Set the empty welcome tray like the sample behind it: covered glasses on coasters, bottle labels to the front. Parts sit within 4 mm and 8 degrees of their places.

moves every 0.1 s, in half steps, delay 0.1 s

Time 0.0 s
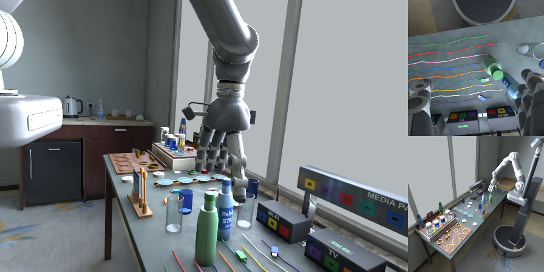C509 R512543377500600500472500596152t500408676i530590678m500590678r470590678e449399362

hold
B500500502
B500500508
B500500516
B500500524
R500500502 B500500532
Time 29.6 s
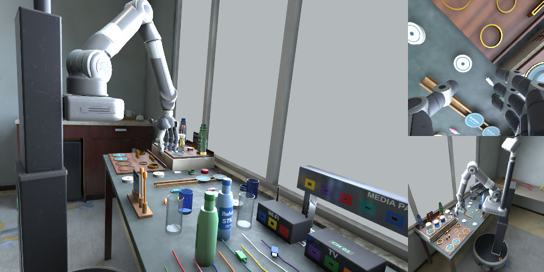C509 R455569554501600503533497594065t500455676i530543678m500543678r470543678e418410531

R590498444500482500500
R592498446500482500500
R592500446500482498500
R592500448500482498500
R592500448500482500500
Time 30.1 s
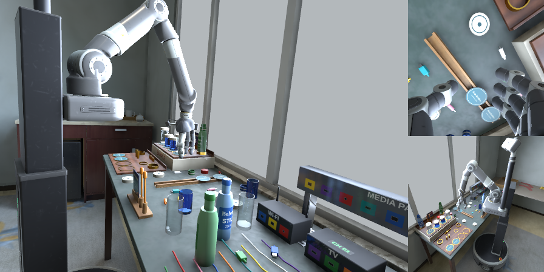C509 R481569539500600503516497599065t500455676i530543678m500543678r470543678e437411521

R592500448500482500500
R591502450500482500500
R593502450500482498500e549524472
R595502451500482498500
R595504453500482498500
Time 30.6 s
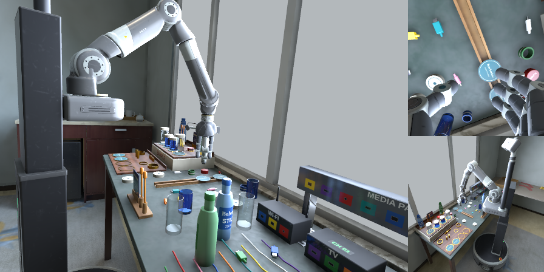C509 R507569524499600503497497600065t500455676i530543678m500543678r470543678e453416511

R595506455500482500500
R597504455500482500500
R596506457500482498500
R594508457500482498500
R596508457500482498500
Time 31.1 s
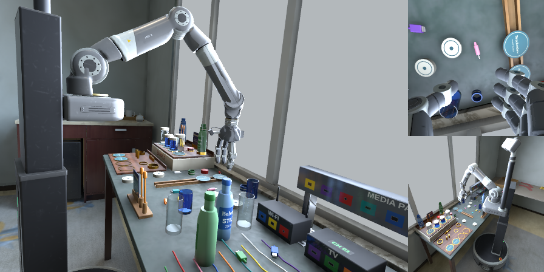C509 R534571511499600503479497598065t500455676i530543678m500543678r470543678e468427501

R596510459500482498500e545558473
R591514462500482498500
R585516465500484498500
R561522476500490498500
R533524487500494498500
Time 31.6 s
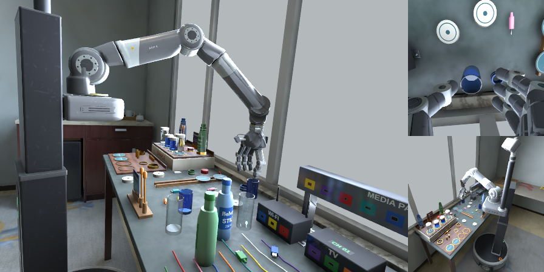C509 R559574500498600503464497593065t500455676i530543678m500543678r470543678e480444493

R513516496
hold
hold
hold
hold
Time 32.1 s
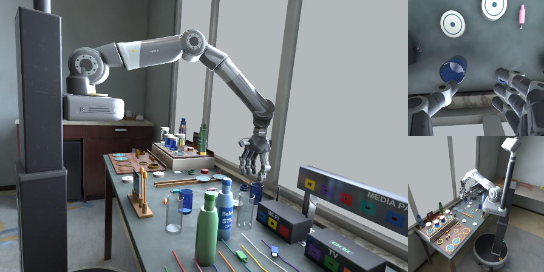C509 R561577499499600503462497592065t500455676i530543678m500543678r470543678e483450491

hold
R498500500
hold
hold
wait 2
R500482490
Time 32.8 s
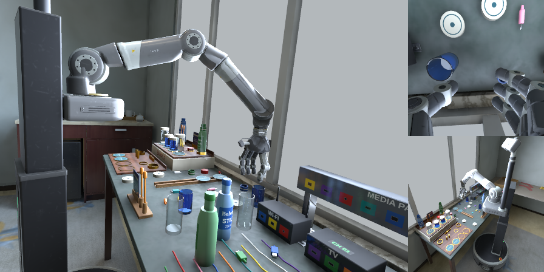C509 R561577499499600503462497592065t500455676i530543678m500543678r470543678e483449491

R502466478
R504464452
R505474430
R506496426
R504518436
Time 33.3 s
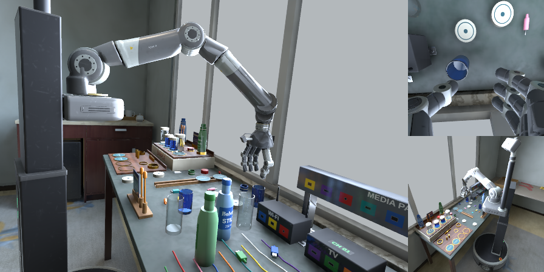C509 R562571489499600503462497592065t500455676i530543678m500543678r470543678e482444485

R503532460
R503534482
R501522496
R500506500
hold
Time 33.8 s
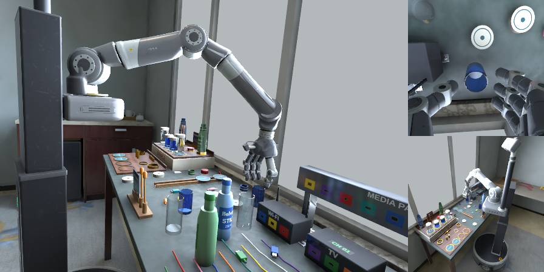C509 R563577480499600503462497592065t500455676i530543678m500543678r470543678e484449480

hold
R500520500
R500540500
R500548502500498500500t500503500i500498500m500498500r500498500
R500540502t500502500
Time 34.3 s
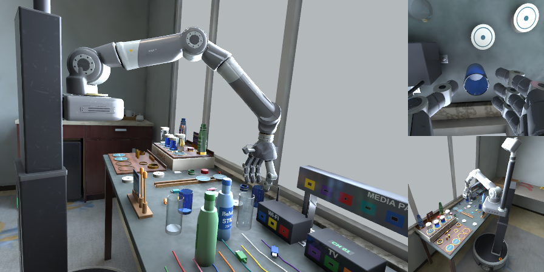C509 R563582480499600503462497592065t500455676i530543678m500543678r470543678e485452480

R500522500t500504499
Rt500501500
hold
R498500500t500504501i500495500m500495500r500495500
Rt500512501i500488500m500487500r500488500
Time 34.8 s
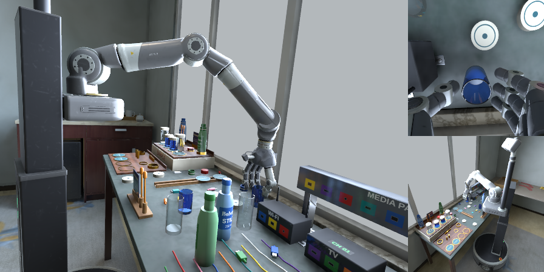C509 R563587480499600503461497592061t500457676i530542678m500542678r470542678e487456479

Rt500512500i500487500r500487500
Rt500502499i500499499m500499499r500499499
Rt500502498i500501499m500499498r500501499
Rt500506498i500501499m500496498r500501499
Rt500509498i500497499m500494499r500497499
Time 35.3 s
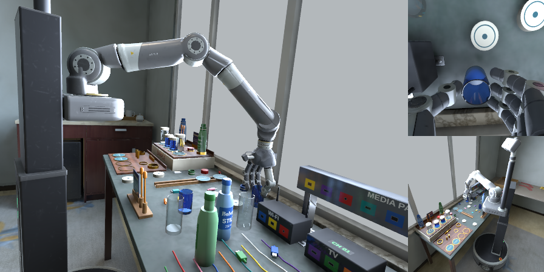C509 R562587480499600503461497592048t500464676i530533678m500536678r470533678e487456479

Rt500508498
Rt500508499i500496500m500492499r500496500
Rm500490498
Rt500507499
R498496502t500508498i500498500m500488498r500498500
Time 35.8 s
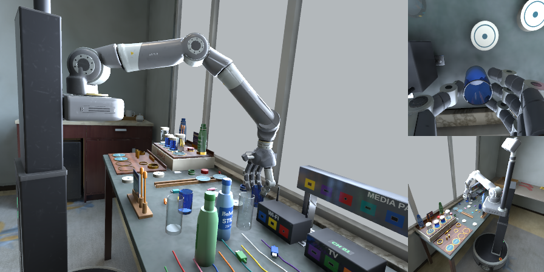C509 R563587480499600503461497592046t500467676i530529677m500537678r470529677e487456479

R491482507i500498500r500498500
R480468513e487462516
R455466529500502500500
R431470547
R416474555
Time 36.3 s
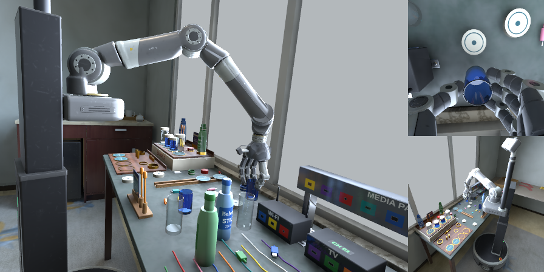C509 R555581485499600503462497592046t500467676i530527677m500536679r470527677e484447483

R411478558
R409484560500502502500
R409486558
R409486558e457454538
R409486558502500502500e457458540
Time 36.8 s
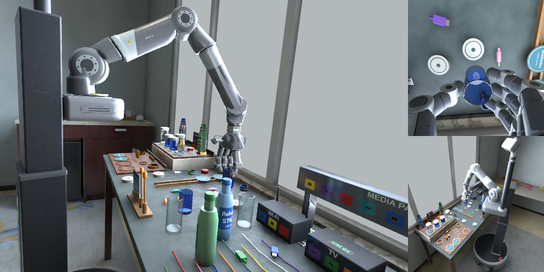C509 R530576501499600503463497593046t500467676i530527677m500536679r470527677e473429492

R409488560e457462538
R409490560500502502500
R409492558
R409492558
R411492560
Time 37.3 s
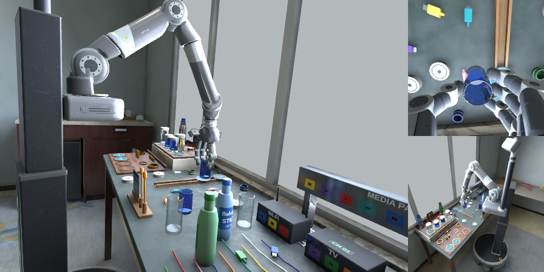C509 R505573518499600503464496593046t500467676i530527677m500536679r470527677e460419503

R409492560502502500500
R409492560
R409492558500500502500
R409494558
R409494560500502502500e443488541
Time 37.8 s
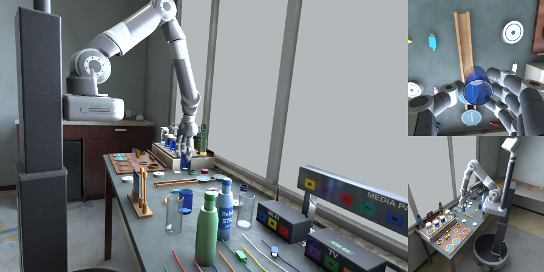C509 R479571535499600504465496594046t500467675i530527677m500536679r470527677e447412512

R409494560e438490543
R409496558e441492539
R409496558502500500500e440492535
R409496560e438494534
R409496560
